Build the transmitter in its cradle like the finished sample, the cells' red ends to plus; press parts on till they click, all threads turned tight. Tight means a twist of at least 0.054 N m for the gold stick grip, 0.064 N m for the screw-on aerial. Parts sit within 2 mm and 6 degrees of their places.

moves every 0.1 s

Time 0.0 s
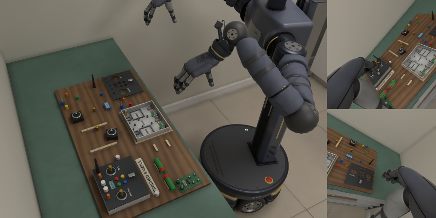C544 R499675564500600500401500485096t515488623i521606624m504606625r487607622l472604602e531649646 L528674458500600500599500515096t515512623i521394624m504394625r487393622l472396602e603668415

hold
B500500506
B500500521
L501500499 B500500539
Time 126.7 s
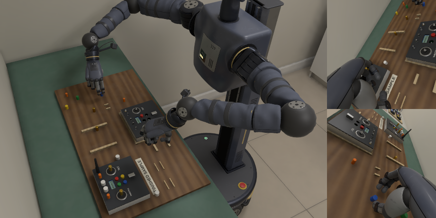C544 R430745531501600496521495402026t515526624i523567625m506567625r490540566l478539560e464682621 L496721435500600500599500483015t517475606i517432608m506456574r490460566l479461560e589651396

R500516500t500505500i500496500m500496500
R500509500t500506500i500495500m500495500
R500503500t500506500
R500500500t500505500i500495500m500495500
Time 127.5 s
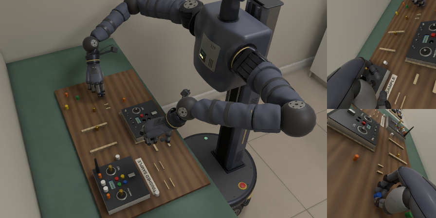C544 R430748531501600495521495402007t515535625i524558626m506557626r490540566l478539560e464683620 L496721435500600500599500483015t517475606i517432608m506456574r490460566l479461560e589651396

Rt500499500i500500499m500495500
Rt500504498i500498499m500499499
Rt501510497i499496498m499498498r500500498l501500498
Rt501511497r500500497
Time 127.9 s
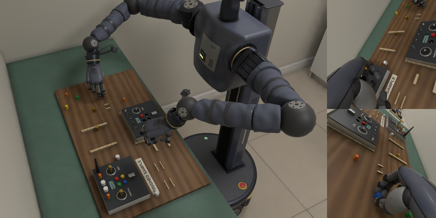C544 R430748531501600495521495402006t515536624i524557625m506556625r490540566l479539559e464683620 L496721435500600500599500483015t517475606i517432608m506456574r490460566l479461560e589651396

Rl501500497
Rt501508498i499495499m500497499r500500497l501500497
Rr500500497
Ri499494498m500497498l500500498
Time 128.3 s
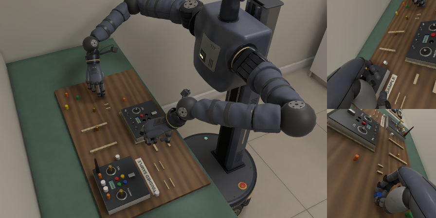C544 R430748531501600495521495402004t515537624i524557626m506556625r490540561l479539555e464683620 L496721435500600500599500483015t517475606i517432608m506456574r490460566l479461560e589651396

Rt502508497r500500497l500500498
Rl500500498
R500498500t502509497r500501497l500501498
R501487499l500501498
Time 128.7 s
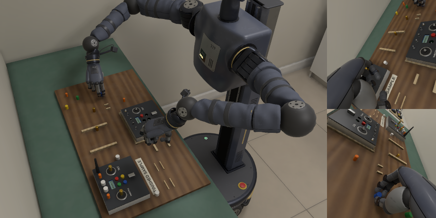C544 R430747531501600496521495402004t515537624i524557625m506555624r490541558l479540553e464683620 L496721435500600500599500483015t517475606i517432608m506456574r490460566l479461560e589651396

R503475498r500501498
R510467493i498494498m500497499l500501499
R519466485t502510497r499501498l500501499
R530475475e497490497
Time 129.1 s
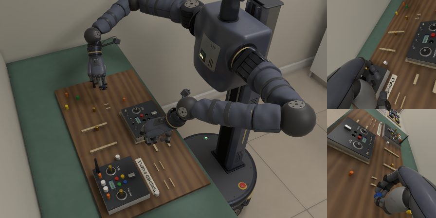C544 R436734526500600495520495402004t515537624i524557626m506555625r490542557l478541551e464679621 L496721436500600500599500483015t517475606i517432608m506456574r490460566l479461560e589651396

R540488468e494491492
R545496464i499493498r500502499l500501500e491494486
R547499463e489496482
R547500464i499492497
